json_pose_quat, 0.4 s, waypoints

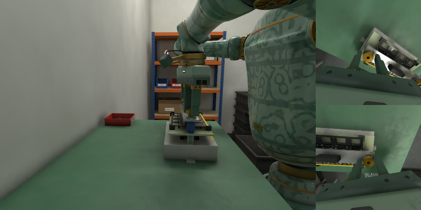R 389 -110 139, 0 -1 -100, 22 -98 1, 38. L 406 113 141, 0 0 -100, 26 -97 0, 38. Base. Camera 498 654 249, 0 -99 -17, -100 0 0
{"right": {"position": [0.389, -0.110, 0.139], "rotation": [0.004, 0.994, 0.109, -0.002], "gripper": 0.038}, "left": {"position": [0.406, 0.113, 0.141], "rotation": [0.001, 0.991, 0.131, 0.000], "gripper": 0.038}, "base": [0.000, 0.000, 0.000]}

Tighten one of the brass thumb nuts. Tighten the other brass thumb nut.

{"right": {"position": [0.389, -0.111, 0.139], "rotation": [0.002, 0.837, 0.547, -0.005]}, "left": {"rotation": [0.001, 0.825, 0.566, 0.000]}}
